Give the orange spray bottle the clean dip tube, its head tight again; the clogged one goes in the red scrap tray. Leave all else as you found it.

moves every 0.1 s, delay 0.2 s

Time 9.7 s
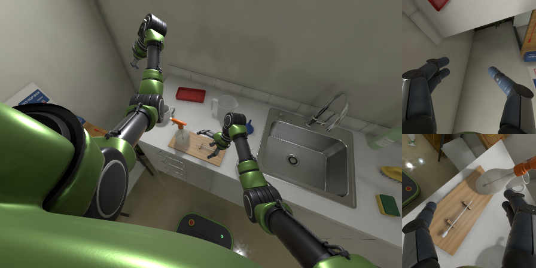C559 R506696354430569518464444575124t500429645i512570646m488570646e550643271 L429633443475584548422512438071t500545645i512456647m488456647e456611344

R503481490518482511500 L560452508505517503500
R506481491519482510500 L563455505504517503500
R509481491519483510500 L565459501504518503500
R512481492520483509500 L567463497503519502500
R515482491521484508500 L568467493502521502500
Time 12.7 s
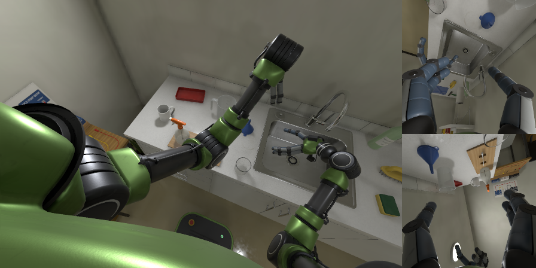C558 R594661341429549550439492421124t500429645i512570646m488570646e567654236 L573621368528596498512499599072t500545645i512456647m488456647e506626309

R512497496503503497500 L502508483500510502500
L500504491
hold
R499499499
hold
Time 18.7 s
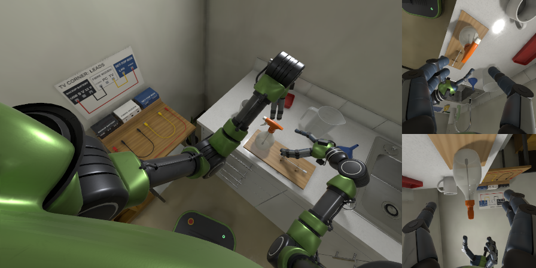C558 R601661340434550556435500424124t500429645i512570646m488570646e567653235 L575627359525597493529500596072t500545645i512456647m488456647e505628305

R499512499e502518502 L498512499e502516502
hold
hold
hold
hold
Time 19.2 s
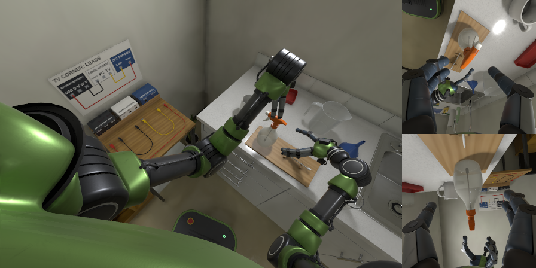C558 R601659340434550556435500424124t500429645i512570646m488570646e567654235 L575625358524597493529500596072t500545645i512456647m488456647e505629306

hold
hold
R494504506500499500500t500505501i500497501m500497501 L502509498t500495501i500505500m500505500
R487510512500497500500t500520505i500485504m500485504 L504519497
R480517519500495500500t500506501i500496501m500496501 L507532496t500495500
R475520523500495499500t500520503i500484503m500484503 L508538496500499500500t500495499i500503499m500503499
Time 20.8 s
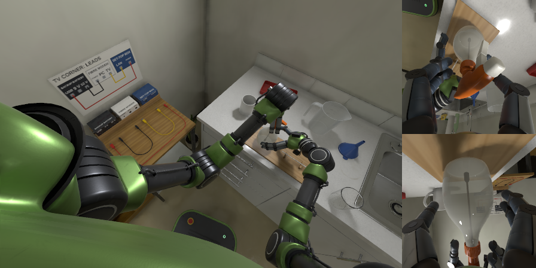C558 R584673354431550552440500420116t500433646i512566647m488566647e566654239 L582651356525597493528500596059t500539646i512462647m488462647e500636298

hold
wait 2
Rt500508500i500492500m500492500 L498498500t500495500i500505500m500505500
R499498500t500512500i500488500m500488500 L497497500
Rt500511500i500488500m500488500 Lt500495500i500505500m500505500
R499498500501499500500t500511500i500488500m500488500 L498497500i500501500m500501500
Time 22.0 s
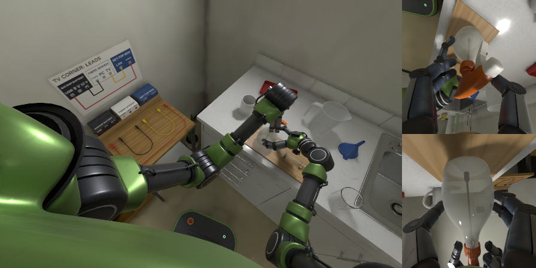C558 R584673355430550552441500420082t500449646i512550647m488547647e566654239 L582650356525597493528500596042t500529645i512470646m488470646e500636299

Rt500522499i500485500m500491500 Lt500498501i500503501m500503501
Rt500520499m500489500 Li500505500m500505500
Rt500520498i500483499m500486499 Lt500495500
Lt500495500i500506500m500506500
Lt500495500i500506500m500506500
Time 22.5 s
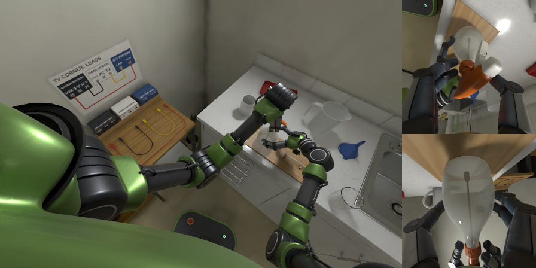C558 R584673355430550552441500420081t500451646i512550647m488547647e566654239 L582650356525597493528500596036t500526646i512474647m488474647e500636299

Lt500495500
Lt500495500i500506500m500506500
Lt500495500i500506500m500500499
R498499499500500500500 Lt500499499i500501499m500502499
Lt500485493i500512495m500514495
Lt500471485i500523490m500526490
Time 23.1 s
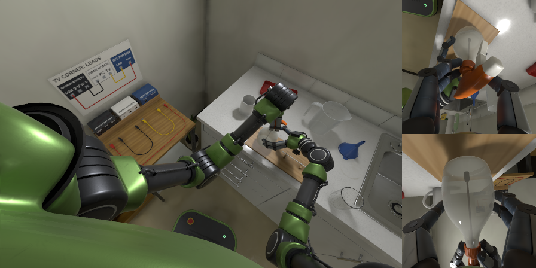C558 R584673355430550552441500420080t500450645i512550646m488546647e566654239 L582650356525597493528500596024t500520646i512480648m488478647e500636299

Lt500472485i500524490
R499500499 Lt500473486
Lm500524490
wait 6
R498499499500508500500 L498497500500493500500
R497499498499516500500 L498496499500487500500
R495499497499525500500 L498496498500479500500t500472485i500524489m500526488
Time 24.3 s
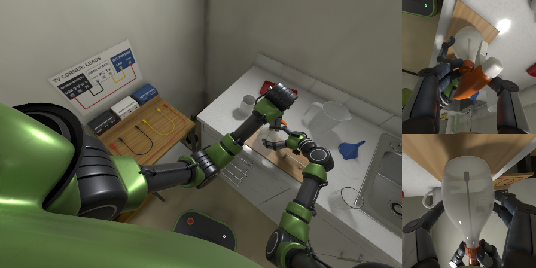C558 R584673355430550552441500419080t500450645i512549646m488546647e566654239 L582651356525597492528500596019t500517644i512482646m488480646e500636299

R495498496500531500500 L498496498500475500500t500469482i500527487m500529486
R495498496500533500500 L498495498500472500500t500466479i500527487m500533484
R495498496500533500500 L498495499500472500500t500464478i500528486m500534483
R495498497500532500500 L498495499501473500500t500465478
R494498498501532499500 L498495499501473500500
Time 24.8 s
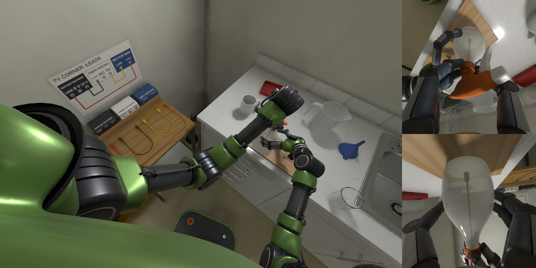C558 R584672354451550571418499443080t500450645i512549646m488546646e558655228 L582650356526597499501501600018t500517644i512484646m488479646e503635297

R494498499501533499500 L498495498501473500500
R494497499501534499500 L499495498500472500500
R495497499501534499500 L499495497500472500500
R496497499501532499500 L499495498500475500500
R496497500500527499500 L499495498500478500500
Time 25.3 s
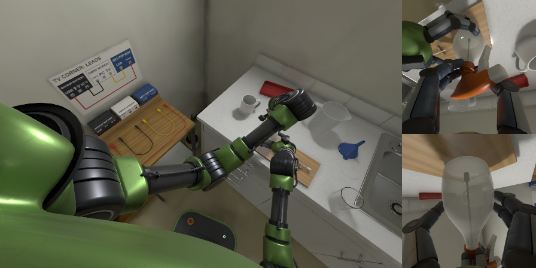C558 R583672354488550586401498487080t500450645i512549646m488546646e555655220 L581649356524597509461501592018t500517643i512484646m488479647e507633296

R497498500500518499500 L499497499500486500500
R498498500500510499500
hold
hold
Lt500466479m500535482
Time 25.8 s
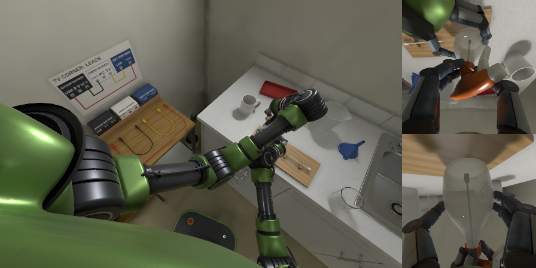C558 R582671354519550585402499522080t500451645i512549646m488546646e556656225 L581648356520597515437501578018t500516643i512484645m488479647e511629296

Rt500516500i500487500m500489500
Rt500506500i500495500m500496500
Rt500499500i500501500m500501500
Rt500498500i500502500m500502500
Rt500497500i500503500m500503500
Rt500496500i500504500m500504500
Rt500489500i500510500m500512500 Lt500470484i500524489m500532485
Rt500489500i500510500m500513500 Lt500475488i500520491m500528487
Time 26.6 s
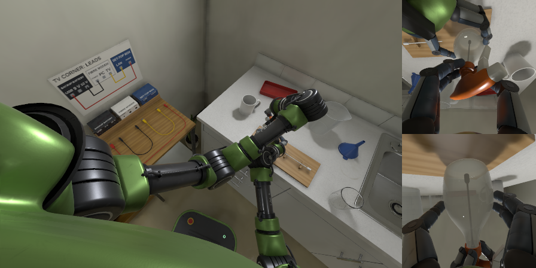C558 R582671354520550584403499523085t500448645i512551646m488549646e556656225 L581648356520597515437501578018t500516643i512484645m488479646e511629296

Rt500492500m500510500 L498499499t500476489i500518492m500527488
hold
R499499499500499500500
R499499499500494500500 L499499499500506500500
R500499499500488500500 L499499500500514500500
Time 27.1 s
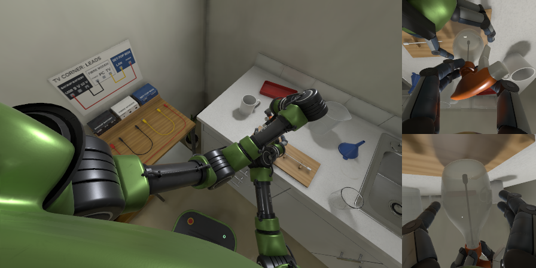C558 R582671354520550584403500523108t500437645i512561646m488562647e556656225 L581648356520597515437501578018t500517644i512484646m488479647e511629296

R501500499500481500500 L499499501500523500500
R502500499500476500500 L498499501500530500500
R503499499500472500500 L498499501500535500500
R503499499500469500500 L498500502500538500500
R503498499501468500500 L499499503500539499500
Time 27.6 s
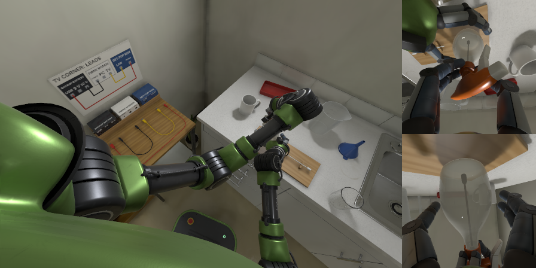C558 R583671354503550586400499504108t500437645i512562646m488562647e556656222 L581648356523597510456501590018t500517644i512484646m488479646e509631296

R504498500501468500500 L499499502500540499500
R504498501501468499500 L500499502500540499500
R504498501501467499500 L500499502500540500500t500474488i500519492m500528488
R502498502501468499500 L500499502500539500500t500472486i500521491m500529486
R501498501501469500500 L500499502500537500500
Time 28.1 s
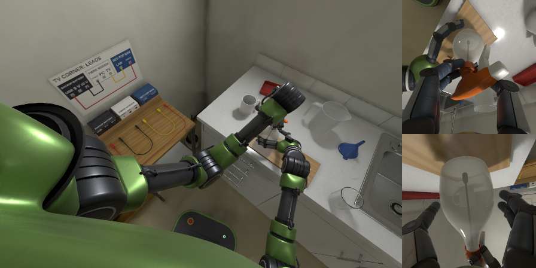C558 R584671354464551578409499459108t500437645i512562646m488562647e556656224 L581648357524597495513501599018t500517644i512484646m488479646e503635299

R501498501501473500500 L500499501500532499500t500475488i500519492m500527488
R501497501501477500500 L500499501500527499500i500518492
R500498500501484500500 L500499500501519499500i500519492
R499498500 Lt500471484i500522490m500531485
R498499499500496500500 Lt500467481i500525488m500533483
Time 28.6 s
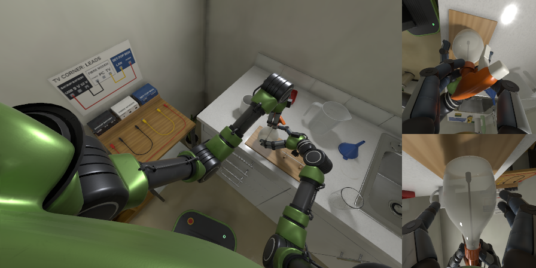C558 R584671354435550557434500425108t500437645i512562646m488562647e564654236 L582648357518597484561502579018t500517644i512484646m488480646e501633303

Lt500465479i500527486m500535481
hold
Lt500466480
hold
hold
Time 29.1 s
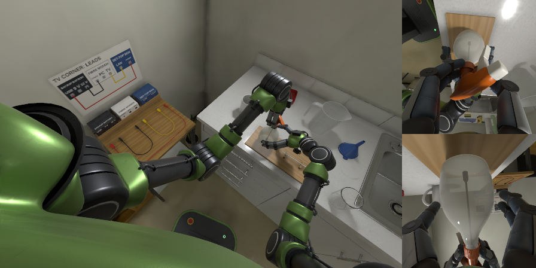C558 R584671355430550551441500419108t500437645i512562646m488562647e566654239 L582648357517597483568501574018t500517644i512485645m488479646e501633304

L498500499
R499499499
hold
L499499499
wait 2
R500500499t500507500i500493500m500494500
R502500499t500513500i500487500m500488500
Rt500513500i500487500m500488500
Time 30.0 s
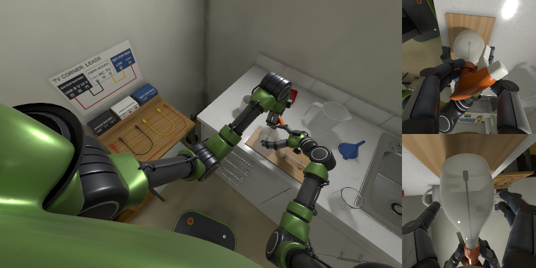C558 R584671355430550551441500420108t500437645i512562646m488562647e566654239 L582649357517597483568501574018t500517644i512485645m488480646e501633304

Rt500513500i500487500m500488500
Rt500513500i500487500m500488500
R499499499500501499500t500500501i500499500m500488500 L498499499500499500500
R498499498500507499500t500508500i500494500m500497500 L498499499500493500500
R497500498500513500500t500515500i500489500m500492500 L497499498500485500500
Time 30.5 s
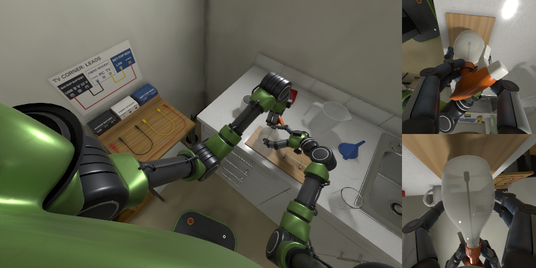C558 R585671354430550551441500420082t500450645i512550646m488548647e566654239 L582649357517597483568501574018t500517644i512485645m488479646e501633304

R496500497500520501500t500523498i500485500m500489500 L497499498500476501500
R495499496500525501500t500521499m500487500 L496498498500470501500
R495499496501529500500i500483499m500485499 L497498497500465501500
R494499496501532500500i500482499 L497497497501461501500
R494499497501532500500 L497498497501460501500
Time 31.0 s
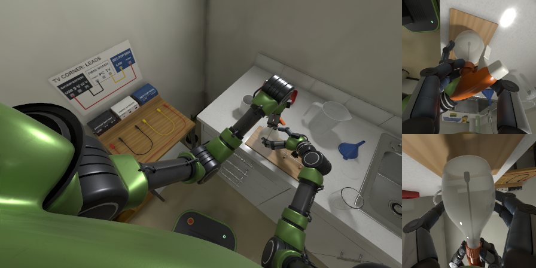C558 R584671354442550564426499433081t500452645i512550646m488548647e561655232 L581649357520597487548502588018t500517644i512485645m488480646e501634301

R494499498501532500500 L498497498501461501500
R494499499501532500500 L498498497501461501500
R494499499502533500500 L499498497500460501500i500526487m500536481
R495499499502532499500 L499497497500461501500
R496498500502531499500 L499497497500463501500
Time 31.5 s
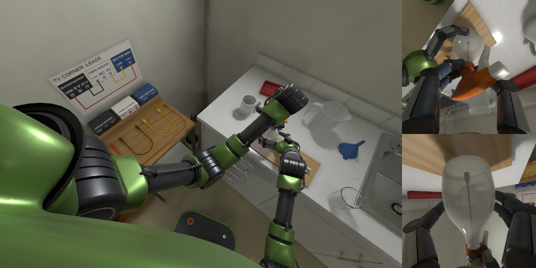C558 R583671354476549584404499474080t500451645i512549646m488548647e555655220 L581649356523597500493502600018t500517644i512485645m488480646e505634298

R496498500502528499500 L500497497500467501500
R496499501501524499500 L499498497500472501500
R497499500501516499500 L499498498500481501500
L499499499500490501500
R499499499500503500500
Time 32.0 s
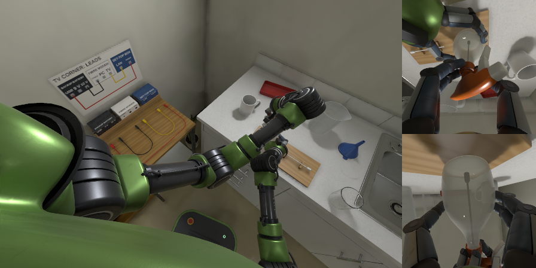C558 R583671354515547587401499517080t500451645i512549646m488548647e556656223 L581648356518598511443502582017t500517644i512485645m488480646e511629297

R499499499 L499499499
hold
Rt500518499i500484500m500487500
Rt500508500i500493500m500494500
Rt500499500i500501500m500501500
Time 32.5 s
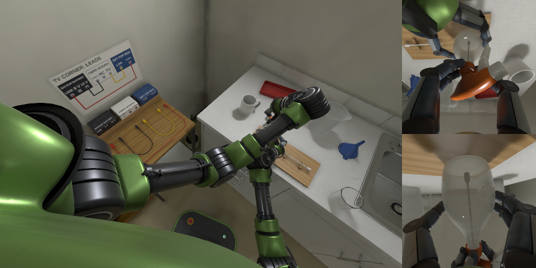C558 R582671354521547586403499524081t500451645i512550646m488548647e556656225 L581648355517598512436501577017t500517644i512485645m488480646e513627297

Rt500498500i500502500m500502500 Lt500467481m500536480
Rt500497500i500503500m500503500
Rt500497500i500504500m500504500
Rt500490500i500509500m500509500
Rt500489500i500510500m500511500
Ri500507500
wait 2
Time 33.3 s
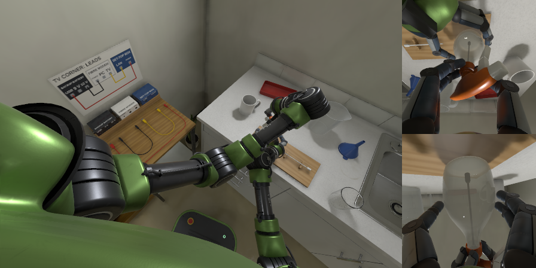C558 R582671354521547586403499524100t500441645i512559646m488557647e556656225 L581648355517598512436501577017t500517644i512485645m488480646e513627297

R499499500500496500500 L498499500500505500500
R500499499500490500500 L498499500500513500500
R501500499499482500500 L498499501500522500500
R502499499499476500500 L498499501501528500500
R502499499499472500500 L499499501501534499500
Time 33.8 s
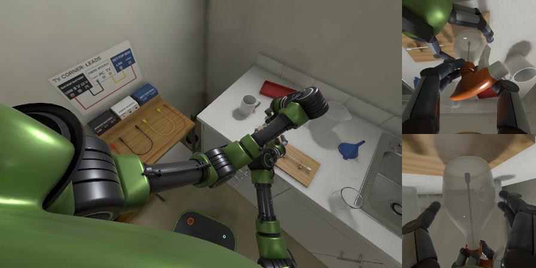C558 R582671354515548587402499517108t500437645i512562646m488562647e556656224 L581648356517598511443501582017t500517644i512485645m488480646e512628297

R503499499500469500500 L499499502501538499500
R503498500500468499500 L499499502501539499500
R504498500500469499500 L499499503501539500500
R504497501500469499500 L500499502501538499500
R503498501500468500500 L500499502500539499500
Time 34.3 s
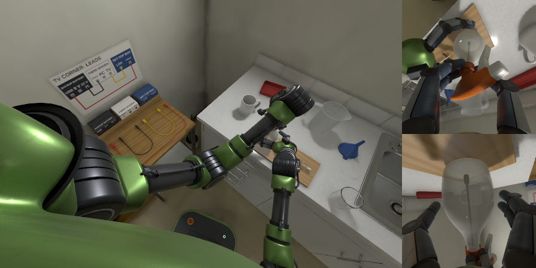C558 R583671354477549584403499475108t500437645i512562646m488562647e555655220 L581648356521598501492500600017t500517644i512485645m488480646e506633297

R502498501500467499500 L500499501500539499500
R502497502500468499500 L500499502501538499500
R501497502501471499500 L500499501501534499500
R500497501501475499500 L500499501500529499500
R500498500500482500500 L500498500500522499500
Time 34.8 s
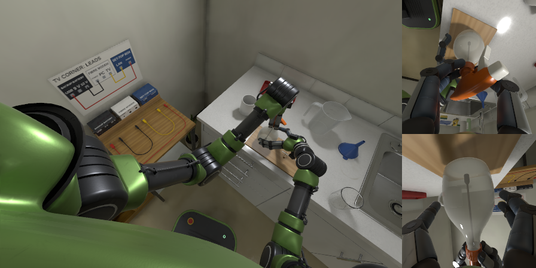C558 R584671355443550565425499434108t500437645i512562646m488562647e560655230 L582648357518598490547500588017t500517644i512485645m488480646e502634300

R499498499500489500500 L499498500500513499500m500537479
R499499499 L499499499
hold
hold
hold
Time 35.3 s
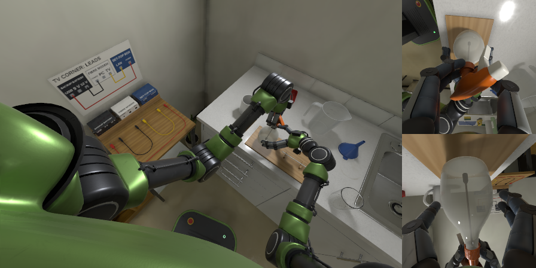C558 R584671354431550552440500420108t500437645i512562646m488562647e566654239 L582648357516598486568499574017t500517644i512485645m488480646e501633303

R499499500t500508500i500492500m500493500
R500499501t500513500i500487500m500488500
Rt500513500i500487500m500488500
Rt500512500i500487500m500488500
Rt500501500i500487500m500488500
R499499499500501499500i500499500m500488500 L498499499500499500500
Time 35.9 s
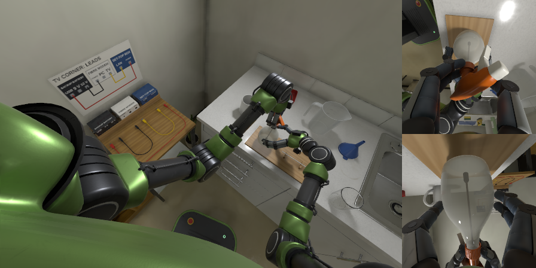C558 R584671355431550552440500420087t500447645i512551646m488552647e566654239 L582648357516598486568499574017t500517644i512485645m488480646e501633303

R498499498500506499500t500508500i500495500m500498500 L498499499500492500500
R498499498500513500500t500518500i500492500m500496500 L497499498500485500500
R497499497500520500500t500524499i500486500m500491500 L497498498500476500500
R496499496500525500500t500521499i500485500m500488500 L497498497500470501500
R495499496500529500500t500520498i500482499m500485499 L497498497500465501500
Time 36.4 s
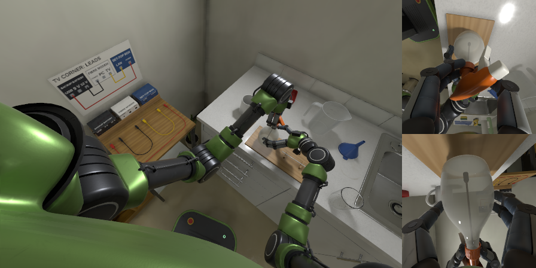C558 R584671355434550556435500424082t500449645i512549646m488547647e564654237 L582649357517598487562499579017t500517644i512485645m488480646e501634302

R495500496500531500500 L497498498500462501500
R494500497500533500500 L498498498500460500500
R494500498501533500500 L498498498501460500500
R494499498501533500500 L499497497501460500500
R494499498501533500500 L499497497501460501500
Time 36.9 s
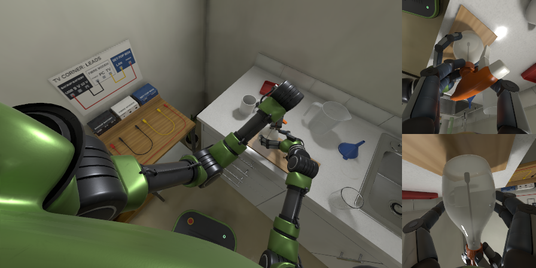C558 R584671354462551577410499456081t500451645i512550646m488547647e556656224 L581649357521598496516501599017t500517644i512485645m488480646e503634299

R495499499501532500500 L499497497500461501500
R496499500501531499500 L499497497500463501500
R496499500501527499500 L500498498500468500500
R496499500501523499500 L499498498500473500500
R497499499500515499500 L499498498500482500500
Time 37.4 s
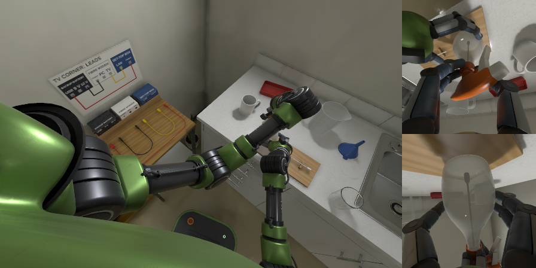C558 R583671354501550587400498502081t500451645i512550646m488547647e556656221 L581648356519598508459500591017t500517644i512485645m488480646e510630297

R498498500500508499500 L499498498500490500500
R498499499
hold
R499499499500500500500
hold
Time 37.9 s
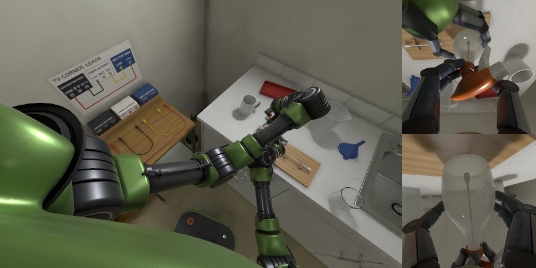C558 R582671354520549585403499524081t500451645i512550646m488547647e556656225 L581648355516598512437501577017t500517644i512485645m488480646e513627297

Rt500517500i500485500m500488500
Rt500507500i500494500m500495500
Rt500499500i500501500m500501500
Rt500498500i500502500m500502500
Rt500497500i500503500m500503500
Rt500496500i500504500m500504500 Lt500467482i500525488m500537478
Rt500490500i500509500m500511500
Rt500489500i500509500m500512500
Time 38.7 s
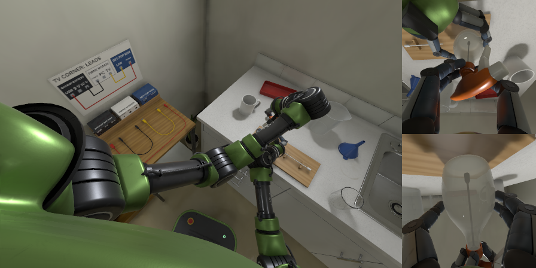C558 R582671354520549585403499524086t500448645i512553646m488550647e556656226 L581648355516598512437501577017t500517644i512485645m488480646e513627297

hold
Rt500496500i500503500
hold
R499500499500495500500 L498499500500506500500
R500500499500489500500 L498499500500514500500
R501500499499481500500 L498499501500523500500
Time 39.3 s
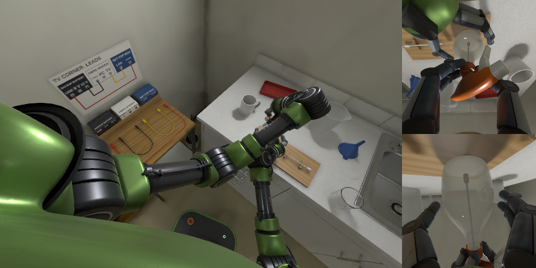C558 R582671354520549585403499524108t500436645i512562646m488562647e556656225 L581648355516598512437501577017t500517644i512486645m488480646e513627297

R502499499499476500500 L498499501501529500500
R502499499500472500500 L499499502501534500500
R503499499500469500500 L499499502501538499500
R503499500501468499500 L499499502501539499500
R504497501501468499500 L499499502501539499500
